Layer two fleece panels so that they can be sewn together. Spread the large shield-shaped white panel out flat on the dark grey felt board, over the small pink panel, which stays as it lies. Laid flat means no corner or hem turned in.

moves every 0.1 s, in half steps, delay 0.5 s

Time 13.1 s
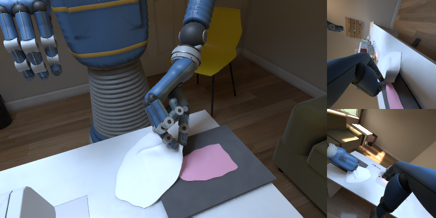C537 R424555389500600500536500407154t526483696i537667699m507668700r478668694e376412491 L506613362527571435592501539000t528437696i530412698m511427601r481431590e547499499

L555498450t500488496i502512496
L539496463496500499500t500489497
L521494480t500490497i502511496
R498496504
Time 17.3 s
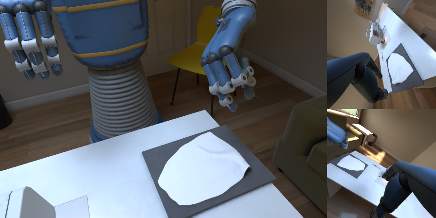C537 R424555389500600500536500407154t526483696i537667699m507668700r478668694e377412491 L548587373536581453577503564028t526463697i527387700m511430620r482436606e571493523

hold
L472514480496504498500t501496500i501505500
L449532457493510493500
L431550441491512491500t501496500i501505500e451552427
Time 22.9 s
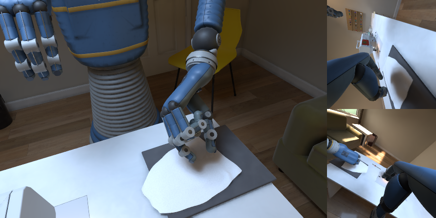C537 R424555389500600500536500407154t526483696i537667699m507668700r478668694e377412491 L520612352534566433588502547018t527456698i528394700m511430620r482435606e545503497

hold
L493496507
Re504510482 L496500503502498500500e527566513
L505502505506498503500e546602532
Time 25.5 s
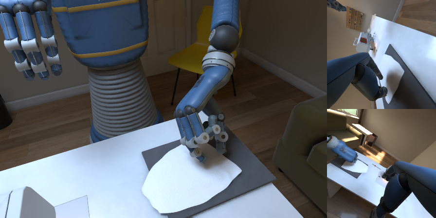C537 R424555389500600500536500407154t526483696i537667699m507668700r478668694e377412491 L527617354528577443589501545018t527456698i528394700m511430620r482435606e553524505

L499522504
L498516504500500500500
L498512504
L505504507
L515504512500498500500
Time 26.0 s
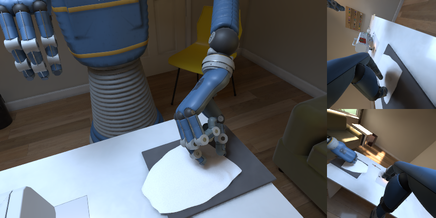C537 R424555389500600500536500407154t526483696i537667699m507668700r478668694e377412491 L527619354528577442589501545018t527456698i528394700m511430620r482435606e553526505

L524504519
L533502522500496498500
L537502525
L535502525502496498500i501502499
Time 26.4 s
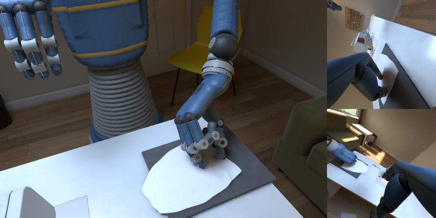C537 R424555389500600500536500407154t526483696i537667699m507668700r478668694e377412491 L527623354528576442590501545018t526456698i528394700m511430620r482435606e552529505

L529502522i501503499
L522502517t501502501
L513502512
L505498509
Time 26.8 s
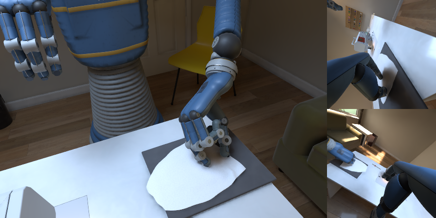C537 R424555389500600500536500407154t526483696i537667699m507668700r478668694e377412491 L531623356529576442589502546018t526455698i528392700m511430620r482435606e555529507

L501486506
L499470506502498500500t502506500i500498500
L499450508502494500500t501508500i499494500
L497432512504488502500t500506499i499493500e501438492
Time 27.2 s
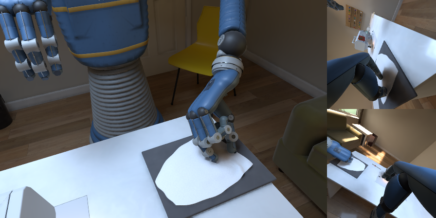C537 R424555389500600500536500407154t526483696i537667699m507668700r478668694e377412491 L536623359529576442588502547018t526456698i528394700m511430620r482435606e559528510

L497422522506484503500t499502499i499495500
L500416530508480503500e495388493
L501418538508480503500
L501422542508480503500
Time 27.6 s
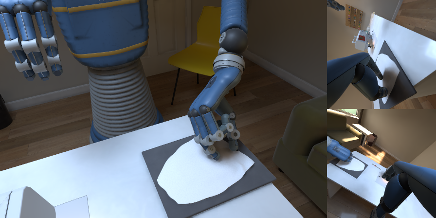C537 R424555389500600500536500407154t526483696i537667699m507668700r478668694e377412491 L537620360530576443588501548022t527460699i528394700m511430620r482435606e560526511

L500430548508480503500
L499434552508480501500
L501440559510480501500
L502442565510480501500
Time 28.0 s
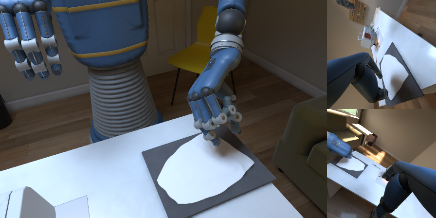C537 R424555389500600500536500407154t526483696i537667699m507668700r478668694e377412491 L538607364534578448582502557028t527463698i528388700m511430620r482435606e562507511

L504446577512476501500
R498496502 L506450581512476502500
L505460573510478501500
L503474555508484501500
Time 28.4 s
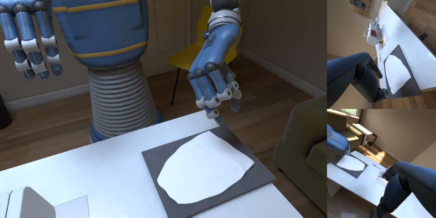C537 R424555389500600500536500407154t526483696i537667699m507668700r478668694e377412491 L540595373537581454574503567028t527463698i528388700m511430620r482435606e553476510

R500498502 L498488530
L497498512506496499500
hold
hold
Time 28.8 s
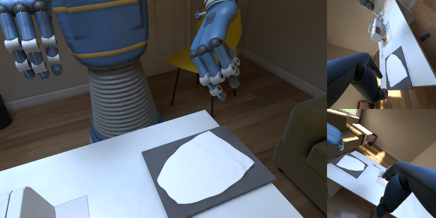C537 R424555389500600500536500407154t526483696i537667699m507668700r478668694e377412491 L542585387541583463564503577028t526463698i528388700m511430620r482435606e536451511

hold
hold
L496496503
L496498503
